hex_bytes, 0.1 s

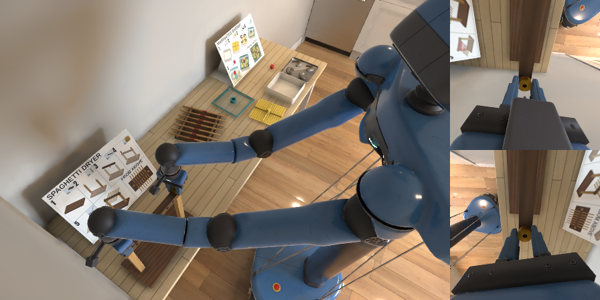R -153 944 505, 0 100 0, -94 0 34, 27. L -294 943 286, 0 100 0, 79 0 -61, 27. Base. Camera 1234, 3 81 59, 100 -4 0

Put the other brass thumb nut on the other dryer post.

8008008007FF801A3A9607F97F6801800801A3F95F800800800
